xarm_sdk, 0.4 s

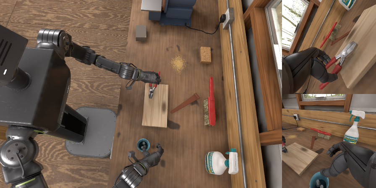R 505 -139 143, -10 61 -79, 99 16 0, 46, tips 12 10 104, 20 68 105, 5 68 105, -8 34 56, -18 33 50. L 494 226 66, 29 25 -92, -95 14 -26, 43, tips 13 -11 104, 17 -66 106, 3 -67 105, -10 -59 102, -23 -61 92. Camera 458 -198 1020, -3 34 -94, 100 9 0
right.set_servo_cartesian([504.8, -138.9, 142.6, 179.8, -37.9, 99.6])
right.set_gripper_position(487)
right.move_thumb(12.2, 9.5, 104.5)
right.move_index(19.8, 68.2, 105.0)
right.move_middle(5.3, 68.3, 105.0)
right.move_ring(-8.0, 34.1, 55.6)
right.move_little(-17.5, 33.4, 49.8)
left.set_servo_cartesian([494.0, 225.9, 65.8, -164.1, 16.2, -93.9])
left.set_gripper_position(450)
left.move_thumb(12.7, -11.2, 104.4)
left.move_index(17.3, -66.3, 105.6)
left.move_middle(2.9, -66.7, 105.0)
left.move_ring(-10.5, -59.0, 102.0)
left.move_little(-23.1, -61.3, 91.5)

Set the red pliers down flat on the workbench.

right.set_servo_cartesian([504.8, -139.1, 142.7, 179.8, -38.0, 99.6])
right.set_gripper_position(492)
right.move_thumb(12.3, 9.0, 104.4)
right.move_index(19.8, 67.8, 104.9)
right.move_middle(5.4, 68.8, 105.1)
right.move_ring(-8.1, 34.2, 55.7)
right.move_little(-17.4, 33.4, 49.8)
left.set_servo_cartesian([405.8, 203.3, 55.1, -171.8, 13.4, -103.0])
left.set_gripper_position(293)
left.move_thumb(14.4, -42.0, 96.5)
left.move_index(17.1, -46.0, 101.0)
left.move_middle(3.6, -58.1, 103.0)
left.move_ring(-10.5, -59.2, 102.0)
left.move_little(-23.1, -61.1, 91.5)
